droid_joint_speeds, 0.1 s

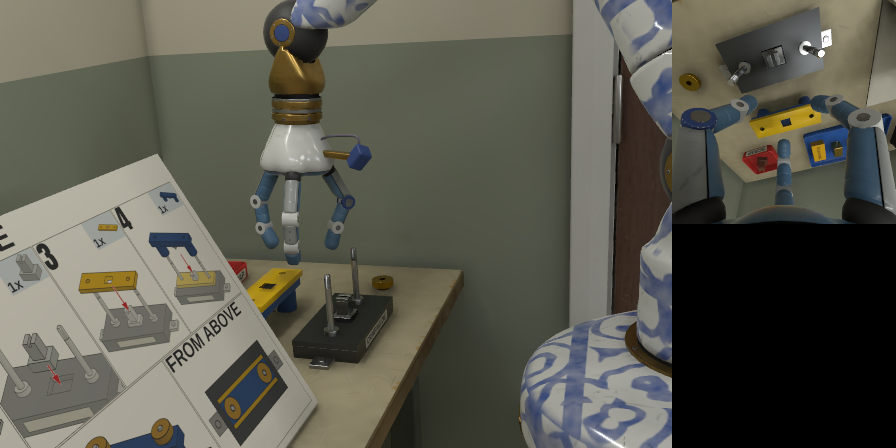R joints 45 31 35 100 -17 53 -47, 517 -131 115, 5 6 -100, 72 69 8, 69, tips 0 -42 147, 37 22 147, -37 21 147. Torso joints 504. Base. Camera 153 714 408, 33 -90 -29, -94 -33 -7

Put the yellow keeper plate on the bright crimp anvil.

[-0.33, 0.15, -0.27, -0.27, -0.03, 0.09, 0.72, 0.51, 0.000, 0.000, 0.000, 0.000, 0.000, 0.000, 0.000, 0.000, 0.000, 0.000, 0.000, 0.000, 0.00]
